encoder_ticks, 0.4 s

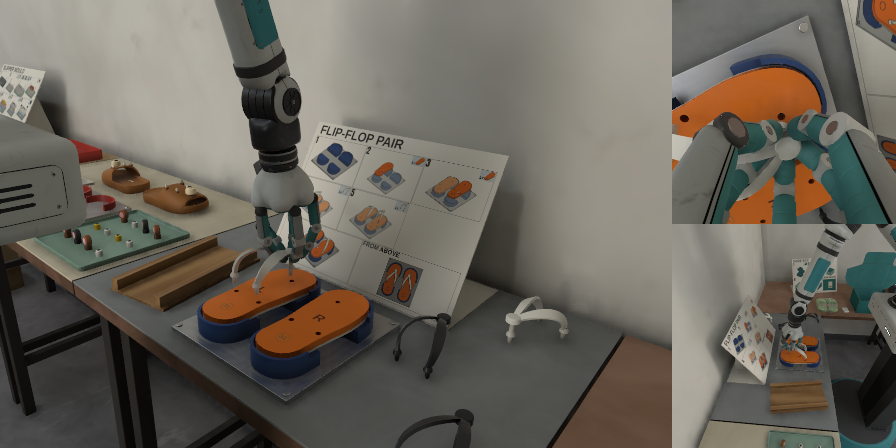R joints -5 40 118 -5 15 84, 534 34 102, 12 -1 -99, 26 -96 4, 16, tips 0 -15 147, 17 -5 147, 10 14 148, -9 13 147, -14 -4 147. Torso joints 802. Base. Camera -12 -563 459, 69 63 -36, 68 -73 3
1995,2504,3392,1994,2217,3000,16,0,-15,147,17,-5,147,10,14,148,-9,13,147,-14,-4,147,802,0,0,2048

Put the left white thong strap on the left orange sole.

1998,2507,3400,2001,2192,2985,1,1,-2,140,-1,2,136,0,-6,135,2,0,137,-1,1,139,802,0,0,2048
